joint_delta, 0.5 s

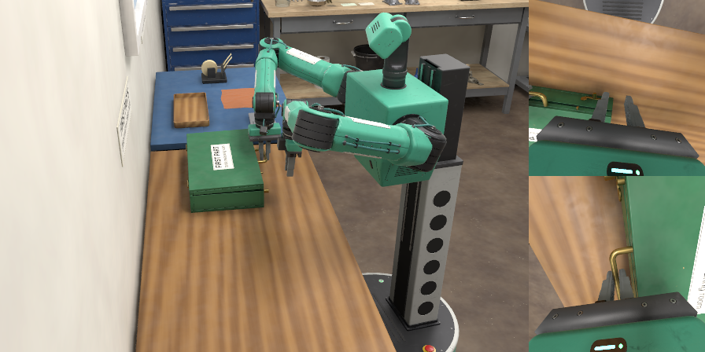R joints 107 58 -110 134 -89 80 -9, 415 -239 81, 1 -1 -100, 99 -12 1, 10. L joints 112 16 -102 124 -80 74 -84, 391 -15 137, 8 -2 -100, 14 99 -1, 30. Torso joints 578. Base. Camera 912 1648 1064, -22 -85 -48, -97 26 -1

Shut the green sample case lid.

R491501497497496495502512 B500500500
